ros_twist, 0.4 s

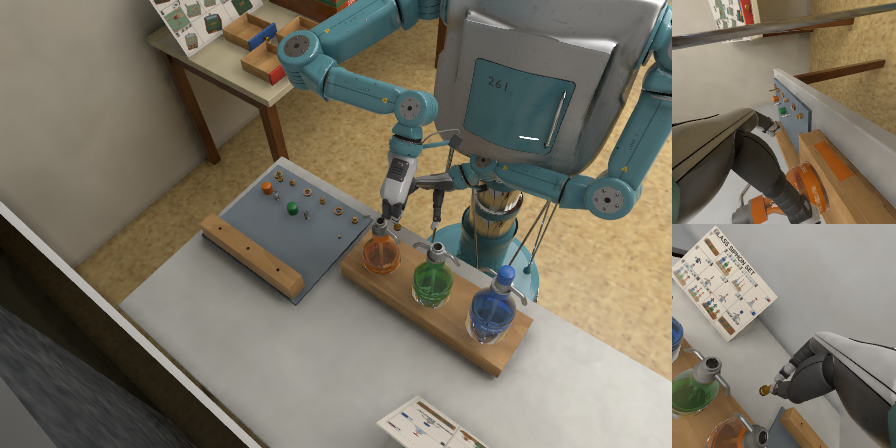R 429 -122 1066, 5 0 -100, 100 3 5, 0, tips 15 38 125, 16 54 126, 6 44 67. L 268 -156 852, 80 -15 -57, 19 98 0, 96, tips 16 19 119, 21 -113 121, 4 -113 122. Base. Camera 970 132 1896, -46 -35 -82, -50 86 -9

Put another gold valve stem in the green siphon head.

right_twist: {linear: {x: -0.015, y: 0.182, z: 0.028}, angular: {x: 0.01, y: 0.00, z: 0.14}}
right_gripper: {position: 0.000}
right_thumb: {thumb_x: 0.000, thumb_y: 0.000, thumb_z: 0.000}
right_index: {index_x: 0.000, index_y: 0.000, index_z: 0.000}
right_middle: {middle_x: 0.000, middle_y: 0.000, middle_z: 0.000}
left_twist: {linear: {x: 0.000, y: 0.000, z: 0.000}, angular: {x: 0.00, y: 0.00, z: 0.00}}
left_gripper: {position: 0.096}
left_thumb: {thumb_x: 0.000, thumb_y: 0.000, thumb_z: 0.000}
left_index: {index_x: 0.000, index_y: 0.000, index_z: 0.000}
left_middle: {middle_x: 0.000, middle_y: 0.000, middle_z: 0.000}
cmd_vel: {linear: {x: 0.000, y: 0.000}, angular: {z: 0.000}}
